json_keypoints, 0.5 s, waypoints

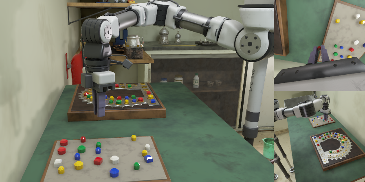R 713 4 88, 1 0 -100, -39 92 -1, 13. Base. Camera 743 753 364, -17 -94 -28, -98 18 1
{"arm": {"points": [712.6, 4.4, 208.2, 719.6, -11.3, 88.3, 706.7, 19.0, 88.1]}, "base": [0.0, 0.0, 0.000]}

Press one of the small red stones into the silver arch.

{"arm": {"points": [701.4, -191.3, 217.6, 706.8, -200.8, 97.7, 696.2, -183.9, 97.6]}, "base": [-0.1, -0.1, 0.000]}
